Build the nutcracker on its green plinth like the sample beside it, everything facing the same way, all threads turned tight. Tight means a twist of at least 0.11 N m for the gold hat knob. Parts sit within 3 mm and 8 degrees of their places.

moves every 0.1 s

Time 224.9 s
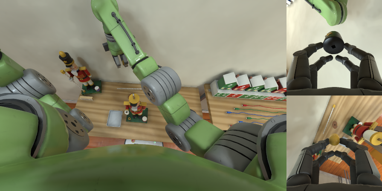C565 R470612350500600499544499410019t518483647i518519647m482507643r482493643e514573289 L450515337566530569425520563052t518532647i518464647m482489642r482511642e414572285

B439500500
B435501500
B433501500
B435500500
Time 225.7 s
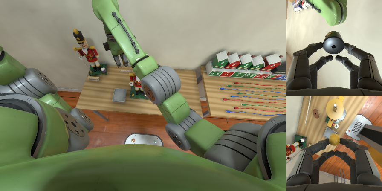C565 R470612352500600500544500410019t518483647i518519647m482507643r482493643e514573294 L450515339566530569425519563052t518532647i518464647m482489642r482511642e415572291

B473501500
B486500500
hold
hold
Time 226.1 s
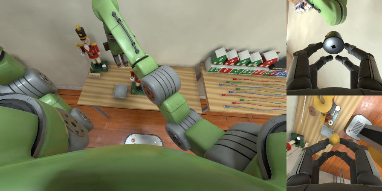C565 R470612353500600500544500410019t518483647i518519647m482507643r482493643e514573295 L450515339566530569425519563052t518532647i518464647m482489642r482511642e415573292

hold
hold
hold
hold
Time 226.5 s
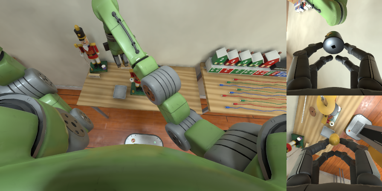C565 R470612351500600500544500410019t518483647i518519647m482507643r482493643e514573291 L450515339566530569425520563052t518532647i518464647m482489642r482511642e414572288

hold
hold
hold
hold
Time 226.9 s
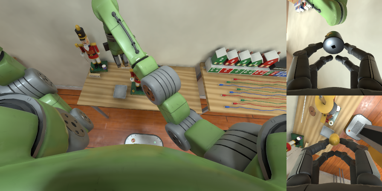C565 R470612352500600500544500410019t518483647i518519647m482507643r482493643e514573293 L450515339566530569425520563052t518532647i518464647m482489642r482511642e415572290

R509497505501500502500
R517494511502500503500
R526492520503500504500
R532491527503499503500
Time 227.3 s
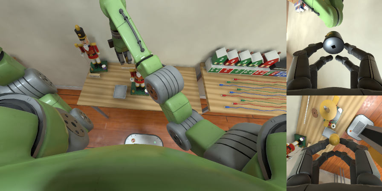C565 R475610357497600502544503410019t518483647i518519647m482507643r482493643e518574294 L450515339566530569425520563052t518532647i518464647m482489642r482511642e415572289

R535491530500500500500
R532493527498500497500
R520503517498500496500
R509512506499500497500
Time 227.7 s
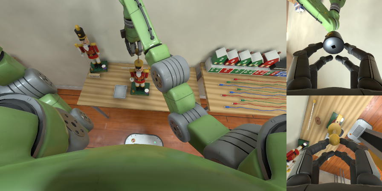C565 R487609368499600500545501411019t518483647i518519647m482507643r482493643e521570302 L450515339566530569425520563052t518532647i518464647m482489642r482511642e414572289

R503510499
hold
hold
hold
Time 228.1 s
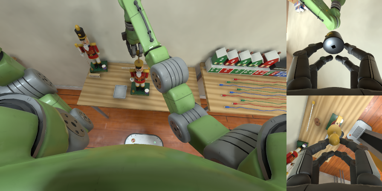C565 R488611368500600500545500410019t518483647i518519647m482507643r482493643e521572302 L450515339566530569425520563052t518532647i518464647m482489642r482511642e414572289

R501502499
R501504499499501500500
R500504498
R501502498500500500500
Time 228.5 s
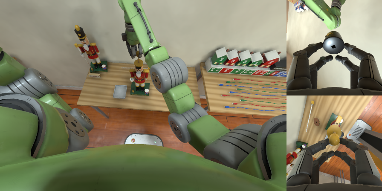C565 R488613368500600499544499410019t518483647i518519647m482507643r482493643e521573302 L450515339566530569425520563052t518532647i518464647m482489642r482511642e414572289

R501502498
R502503498i499486495m500499500r500501500
hold
Ri499485495
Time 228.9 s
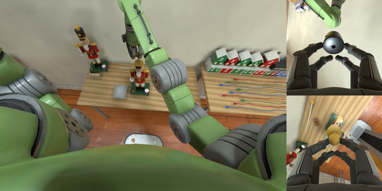C565 R488614368500600499544499410020t518483647i518519647m482507643r482493643e521574302 L450515339566530569425520563052t518532647i518464647m482489642r482511642e414572289

R501499499i499486495
hold
Rt501509497i499486496r500501500
Ri499487496
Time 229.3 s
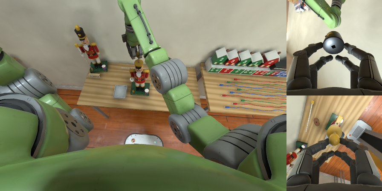C565 R488614368500600499544499410020t518483647i518519647m482507643r482493643e521574302 L450515339566530569425520563052t518532647i518464647m482489642r482511642e414572289

Ri499487496m500499500
R501499497t500508497i499487496m500501500r500500499
Ri499488496r500499500
Ri499488496
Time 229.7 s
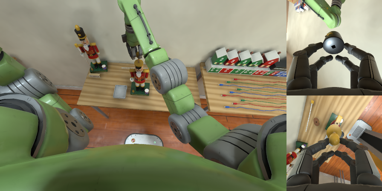C565 R487614368500600499544499410020t519483647i518520647m482508643r482492643e521574302 L450515339566530569425520563052t518532647i518464647m482489642r482511642e414572289

Ri499487496
Rt500509497i499486495m500498500r500501500
R501500499499500500500i499485495m500498499r500502499
R501501499498500500500i499485495
R501502499498500500500i499486495m500499500r500501500
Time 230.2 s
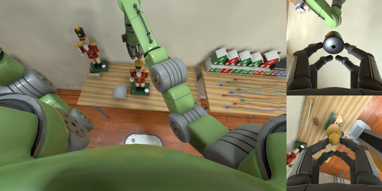C565 R487615368500600497544497410020t519483647i518519647m482507643r482493643e521573303 L450515339566530569425520563052t518532647i518464647m482489642r482511642e414572289

R501503498
R501502498i499487496m500501500r500499500
hold
R501499500500507500500t500504499i500494499m500500501r500500501
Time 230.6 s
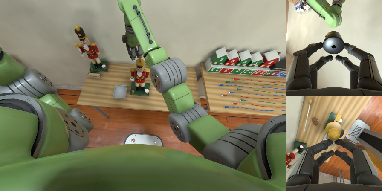C565 R487616368500600497544497410001t519491644i518508643m482508643r482492643e521574303 L450515339566530569425520563052t518532647i518464647m482489642r482511642e414572289

R501499501500519500500t500493502i500507503m500507503r500493503
R501499503500528500500t500491503m500507503r500493503e499498504
R501500503500532500500t499492502i500506502
R501500504500532500500t499495502
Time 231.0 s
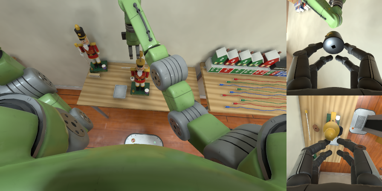C565 R487615370499600497505497400016t518483647i518515646m482514646r482486646e521572304 L450514339566530569425520563052t518532647i518464647m482489642r482511642e414572289

R501498504500532500500t500498501
R502499501500525500500t500501500
R502499499501513500500
Rt500503499e498510504
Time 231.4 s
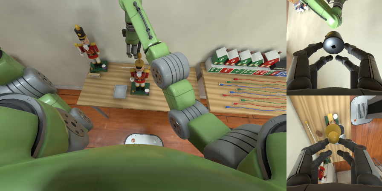C565 R487615371499600497476497403018t518482648i518516647m482515646r482485646e521569304 L450514339566530569425520563052t518532647i518464647m482489642r482511642e414572289

Rt500503499e498510505
Rt501504499
Ri500498500e498504504
Rt501504499e498504504
Re498504504
Rt500497499i500503499m500506500r500494500
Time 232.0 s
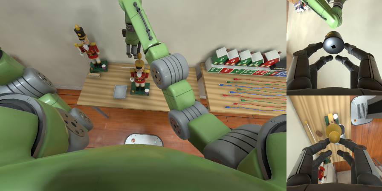C565 R487615371499600497476497403017t519484647i518517647m482515646r482485646e521571304 L450514339566530569425520563052t518532647i518464647m482489642r482511642e414572289

Rt500490499i500509499m500511501r500489501
R501498498t499489499i500510499
Ri500507500m500506500r500494500
Rt500499500i500502500
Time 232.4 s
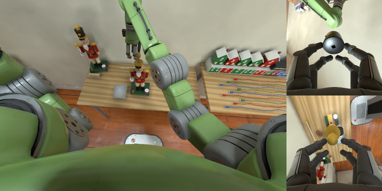C565 R487615371499600497476497403034t518474646i518525646m482524647r482476647e521571304 L450514339566530569425520563052t518532647i518464647m482489642r482511642e414572289

hold
R503500497500489500500
R507500495500469500500
R509500494500454499500
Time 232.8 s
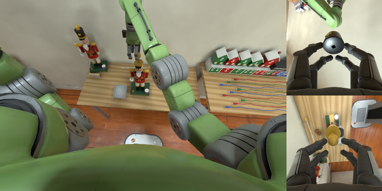C565 R488615370499600497487497401035t519474646i518526646m482525646r482475646e521572304 L450514339566530569425520563052t518532647i518464647m482489642r482511642e414572289

R511500495500449499500
R511500497500449500500t500504500i500496500m500495500r500505500
R510500500500449500500e502506502
R507500501500448500500t500504500i500496500r500505500e501503502
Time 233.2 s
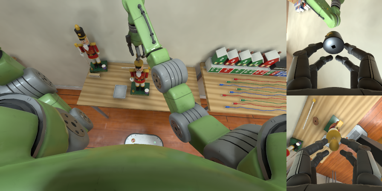C565 R492615370502600498564497423029t519478646i518523646m482522646r482478647e522576304 L450514339566530569425520563052t518532647i518464647m482489642r482511642e414572289

R504499500500448500500t499500500i500499500m500499500r500501500
R502499499500459500500t500505499i500492498m500493498r500508498
R501499498500479500500t500501500i500498500m500498500r500502500
Rt500504501i500496501m500496501r500504501
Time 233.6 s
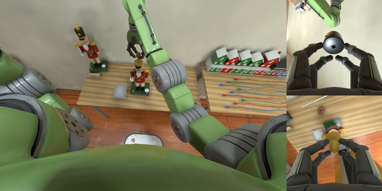C565 R493615370503600499595497469021t518481646i518518645m482517646r482483646e522578304 L450514339566530569425520563052t518532647i518464647m482489642r482511642e414572289

Rt500503501i500498501m500498501r500503501
Rt500504500i500496500m500496500r500504500
Rt500505500i500495500m500495500r500506500
Rt500505500i500495500m500495500r500505500
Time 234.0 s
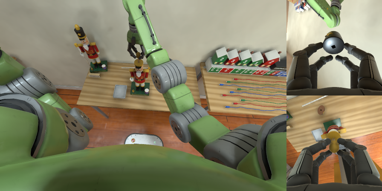C565 R493615370503600499595497470014t518485646i518515646m482514647r482487647e522578304 L450514339566530569425520563052t518532647i518464647m482489642r482511642e414572289

Rt500505500i500495500m500495500r500505500
Rt500505500i500495500m500495500r500506500
Rt500505500i500495500m500495500r500505500
Rt500505500i500495500m500495500r500505500
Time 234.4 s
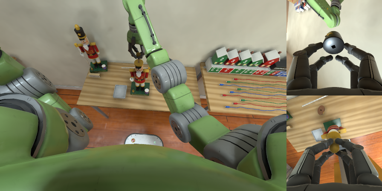C565 R493615370503600499595497469001t518492647i518509647m482509647r482493647e522578304 L450514339566530569425520563052t518532647i518464647m482489642r482511642e414572289

Rt500504500i500495500m500495500
Rt500505497i500492496m500492496r500509496
Rt500512494i500482491m500482491r500519490
Rt500518490i500475485m500474485r500527484
